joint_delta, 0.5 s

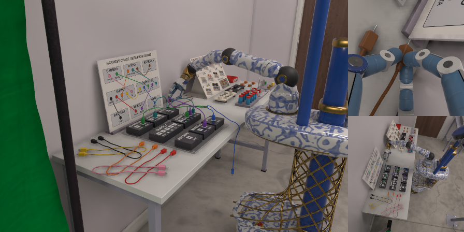R joints 11 72 -12 45 63 76 -53, 726 12 858, 20 72 -67, 92 9 37, 7, tips 0 -14 146, 5 2 143, -13 8 147. Torso joints 509. Base. Camera -192 1474 1375, 49 -80 -34, -85 -52 0

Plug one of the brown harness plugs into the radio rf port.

R446292486738459418388493t499518490i492494494m519483485 B500500500
